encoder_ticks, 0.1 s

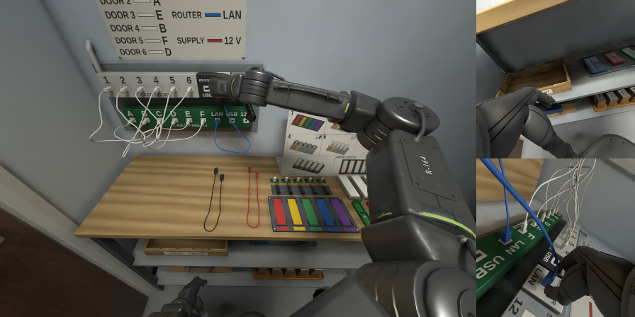R joints 107 54 -93 105 35 -42 -16, 664 -217 1157, 89 -41 -21, 42 91 0, 9, tips 13 25 104, 13 55 105, 6 38 54, -9 36 47, -19 35 43. L joints -29 3 -26 126 0 -69 23, 265 17 661, -23 -32 -92, -97 13 20, 81, tips 13 10 103, 18 -89 104, 3 -90 105, -11 -90 102, -24 -88 86. Torso joints 646. Base. Head -24 40. Camera 130 -36 1326, 70 -31 -64, -41 -91 0
3262,2660,991,3241,2452,1566,1871,9,13,25,104,13,55,105,6,38,54,-9,36,47,-19,35,43,1717,2087,1755,3486,2047,1268,2306,81,13,10,103,18,-89,104,3,-90,105,-11,-90,102,-24,-88,86,646,0,0,2048,1774,2503

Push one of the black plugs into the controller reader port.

3320,2691,994,3293,2560,1515,1839,17,13,19,105,13,59,105,6,38,58,-9,34,53,-18,33,48,1717,2087,1754,3485,2046,1269,2307,81,13,10,103,18,-89,104,3,-89,105,-11,-90,102,-24,-88,86,646,0,0,2048,1775,2504
